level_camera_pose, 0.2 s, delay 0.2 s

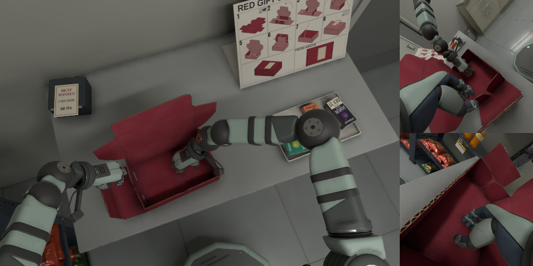R -19 1019 271, 17 98 6, -95 18 -26, 29, tips 12 20 104, 17 61 106, 3 61 106, -10 60 102. L -214 865 185, -7 100 -3, -89 -7 -45, 11, tips 13 -22 104, 18 -45 106, 4 -47 104, -10 -47 102. Base. Camera 1038, 2 93 36, 100 -2 0
R495755318517598506405518474029t500500500i500500500m500500500r500500500 L447716296493600497411493455011t500500500i500500500m500500500r500500500 B500500500

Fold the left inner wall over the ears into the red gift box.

R496758318520598506406521474037i501519500m501499500r500499500 L435718288514599505419514443049t500517501i500475500m500478501r500480500
